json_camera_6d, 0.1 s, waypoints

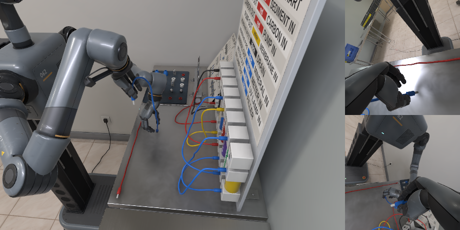R -131 -69 698, 40 65 64, -45 -47 76, 4, tips 15 38 123, 25 60 126, 6 57 124, -13 51 120. L -92 48 1034, 33 75 57, 77 -56 29, 29, tips 17 -24 123, 26 -69 125, 6 -70 124, -15 -70 121. Base. Camera 791, -3 -74 -67
{"right": {"position": [-0.131, -0.069, 0.698], "rotation": [-0.798, 0.594, -0.107, -0.452, -0.470, 0.758], "gripper": 0.004, "thumb": [0.015, 0.038, 0.123], "index": [0.025, 0.060, 0.126], "middle": [0.006, 0.057, 0.124], "ring": [-0.013, 0.051, 0.120]}, "left": {"position": [-0.092, 0.048, 1.034], "rotation": [-0.545, -0.346, 0.764, 0.771, -0.564, 0.294], "gripper": 0.029, "thumb": [0.017, -0.024, 0.123], "index": [0.026, -0.069, 0.125], "middle": [0.006, -0.070, 0.124], "ring": [-0.015, -0.070, 0.121]}, "base": [0.000, 0.000, 0.000]}

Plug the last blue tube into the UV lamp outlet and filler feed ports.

{"right": {"position": [-0.132, -0.070, 0.698], "rotation": [-0.797, 0.594, -0.106, -0.452, -0.471, 0.758], "gripper": 0.000, "thumb": [0.018, 0.051, 0.118], "index": [0.024, 0.048, 0.122], "middle": [0.006, 0.054, 0.123], "ring": [-0.013, 0.050, 0.119]}, "left": {"position": [-0.081, 0.063, 1.044], "rotation": [-0.556, -0.339, 0.759, 0.766, -0.564, 0.309], "gripper": 0.029, "thumb": [0.017, -0.024, 0.124], "index": [0.026, -0.070, 0.125], "middle": [0.006, -0.070, 0.124], "ring": [-0.015, -0.069, 0.121]}, "base": [0.000, 0.000, 0.001]}
